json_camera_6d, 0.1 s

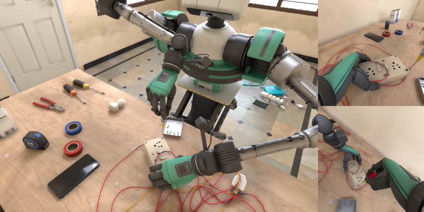R 15 24 616, -3 86 50, -56 40 -72, 0, tips 23 41 122, 25 57 126, 4 48 121, -10 41 57, -19 34 62. L 20 196 608, -24 32 92, 92 -23 32, 70, tips 15 -4 125, 22 -88 126, 4 -89 125, -12 -90 121, -28 -85 109. Camera 562, 1 -78 -63
{"right": {"position": [0.015, 0.024, 0.616], "rotation": [0.829, 0.300, -0.472, -0.559, 0.403, -0.724], "gripper": 0.000, "thumb": [0.023, 0.041, 0.122], "index": [0.025, 0.057, 0.126], "middle": [0.004, 0.048, 0.121], "ring": [-0.010, 0.041, 0.057], "little": [-0.019, 0.034, 0.062]}, "left": {"position": [0.020, 0.196, 0.608], "rotation": [-0.310, -0.920, 0.238, 0.921, -0.229, 0.316], "gripper": 0.070, "thumb": [0.015, -0.004, 0.125], "index": [0.022, -0.088, 0.126], "middle": [0.004, -0.089, 0.125], "ring": [-0.012, -0.090, 0.121], "little": [-0.028, -0.085, 0.109]}}

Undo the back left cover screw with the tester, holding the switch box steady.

{"right": {"position": [0.015, 0.026, 0.615], "rotation": [0.463, 0.507, -0.727, -0.880, 0.167, -0.444], "gripper": 0.000, "thumb": [0.018, 0.062, 0.112], "index": [0.021, 0.040, 0.119], "middle": [0.006, 0.043, 0.118], "ring": [-0.010, 0.041, 0.057], "little": [-0.018, 0.034, 0.062]}, "left": {"position": [0.020, 0.197, 0.609], "rotation": [-0.313, -0.920, 0.236, 0.921, -0.233, 0.312], "gripper": 0.055, "thumb": [0.017, -0.040, 0.120], "index": [0.021, -0.069, 0.125], "middle": [0.004, -0.077, 0.124], "ring": [-0.012, -0.086, 0.122], "little": [-0.027, -0.085, 0.109]}}
